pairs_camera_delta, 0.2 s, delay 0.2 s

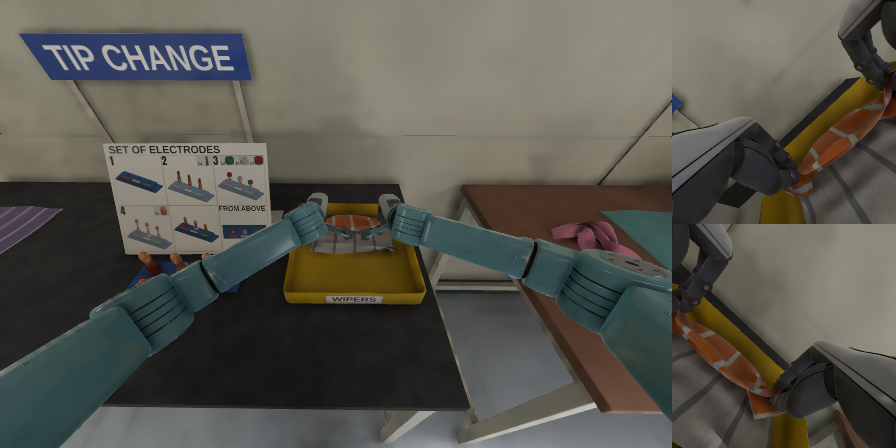R 133 -9 694, 0 43 90, 1 -90 43, 0, tips 15 38 124, 21 51 125, 4 49 124. L -43 -12 693, 0 43 90, -1 90 -43, 0, tips 15 -36 124, 21 -48 125, 4 -50 124. Base. Head 0 43. Camera 537, 0 -73 -68

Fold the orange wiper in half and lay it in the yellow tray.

R: position x=+0 y=+42 z=-3 rotation rx=+1.1 ry=+0.0 rz=+0.0 grip=+1 thumb thumb_x=+1 thumb_y=+12 thumb_z=-4 index index_x=-1 index_y=-10 index_z=-4 middle middle_x=+0 middle_y=-1 middle_z=-1 | L: position x=+0 y=+44 z=+1 rotation rx=+1.1 ry=+0.0 rz=+0.0 thumb thumb_x=+1 thumb_y=-13 thumb_z=-4 index index_x=-1 index_y=+10 index_z=-5 middle middle_x=+0 middle_y=+2 middle_z=-1 | base forward=+0 left=+0 turn_left=+0.0
